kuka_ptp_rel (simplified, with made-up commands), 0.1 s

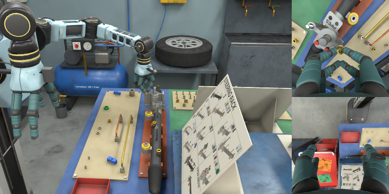R joints 30 120 -5 123 -52 97 116, 308 -362 411, 0 0 -100, 0 100 0, 112, tips 19 -66 131, 19 66 131, -19 66 131, -19 -66 131. L joints 77 58 -86 89 -96 83 -110, 510 323 149, 0 -1 -100, -77 -63 1, 9, tips 19 12 131, 19 -13 131, -19 -5 128, -19 6 128. Torso joints 864. Base. Camera 594 -893 757, -5 88 -47, 100 6 0

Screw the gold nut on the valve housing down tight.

L: PTP_REL {A1 0.13, A2 0.03, A3 -0.17, A4 0.02, A5 0.07, A6 -0.07, A7 0.01}
L: GRIP(0.0)
